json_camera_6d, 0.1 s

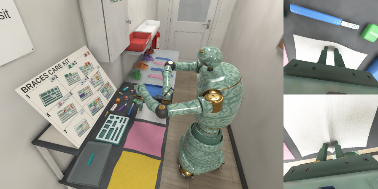R 189 151 1252, 0 80 60, 24 -59 77, 24. L -6 119 1294, 1 79 61, 22 -60 77, 21. Base. Camera 887, 0 -80 -60
{"right": {"position": [0.189, 0.151, 1.252], "rotation": [-0.972, -0.139, 0.190, 0.236, -0.587, 0.775], "gripper": 0.024}, "left": {"position": [-0.006, 0.119, 1.294], "rotation": [-0.976, -0.124, 0.178, 0.217, -0.600, 0.770], "gripper": 0.021}, "base": [0.000, 0.000, 0.000]}

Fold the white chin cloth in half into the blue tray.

{"right": {"position": [0.189, 0.152, 1.255], "rotation": [-0.972, -0.139, 0.190, 0.236, -0.594, 0.769], "gripper": 0.016}, "left": {"position": [-0.007, 0.120, 1.297], "rotation": [-0.976, -0.117, 0.184, 0.217, -0.600, 0.770], "gripper": 0.013}, "base": [0.000, 0.000, 0.000]}
